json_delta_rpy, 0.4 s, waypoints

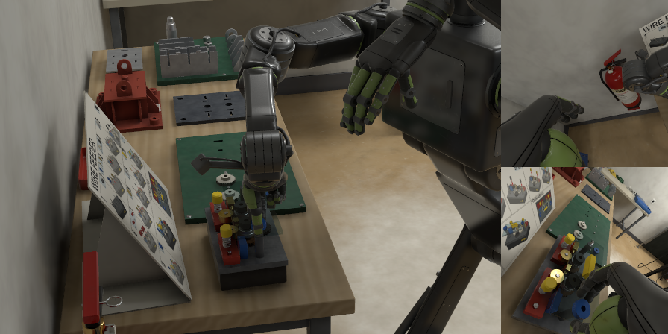R 475 -27 993, -1 0 -100, -51 -86 0, 31, tips 15 24 125, 24 69 125, 6 70 126, -10 40 66, -21 39 59. L 403 212 1278, 0 0 -100, -100 0 0, 96, tips 15 12 123, 21 -106 124, 4 -106 125, -13 -107 122, -28 -104 102. Base. Camera 1109 1028 1766, -45 -76 -47, -85 53 -4

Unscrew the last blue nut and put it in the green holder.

{"right": {"position": {"x": -1.3, "y": -1.2, "z": -0.9}, "rotation": {"roll": 0.3, "pitch": -0.1, "yaw": -53.0}, "thumb": {"thumb_x": 0.2, "thumb_y": 1.6, "thumb_z": 0.1}, "index": {"index_x": 0.0, "index_y": -0.1, "index_z": 0.0}, "middle": {"middle_x": 0.0, "middle_y": 0.1, "middle_z": 0.0}, "ring": {"ring_x": -0.1, "ring_y": 0.2, "ring_z": -0.6}, "little": {"little_x": 0.0, "little_y": 0.0, "little_z": 0.7}}, "left": {"position": {"x": -0.4, "y": 0.2, "z": 0.0}, "rotation": {"roll": 0.0, "pitch": -0.1, "yaw": 0.0}}, "base": {"forward": 0.4, "left": -0.5, "turn_left": 0.0}}
